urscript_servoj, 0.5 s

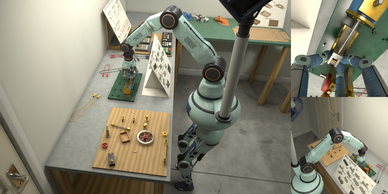R joints 16 38 93 -2 46 -10, 508 -156 937, -5 -4 -100, 100 -7 -5, 13, tips 0 -26 146, 7 6 143, -7 6 143. Torso joints 314. Base. Camera 266 1120 1853, 8 -76 -65, -99 -12 3
servoj([0.2707, 0.6690, 1.6256, -0.0410, 0.8041, -0.1762])
rq_move(231)
set_thumb([0.000, -0.026, 0.146])
set_index([0.007, 0.006, 0.143])
set_middle([-0.007, 0.006, 0.143])
set_torso([0.314])
set_base([0.000, 0.000, 0.0000])

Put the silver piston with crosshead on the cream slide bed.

servoj([0.2508, 0.6636, 1.6342, -0.0400, 0.8022, -0.1567])
rq_move(255)
set_thumb([0.000, -0.003, 0.135])
set_index([0.004, -0.009, 0.137])
set_middle([-0.005, -0.010, 0.137])
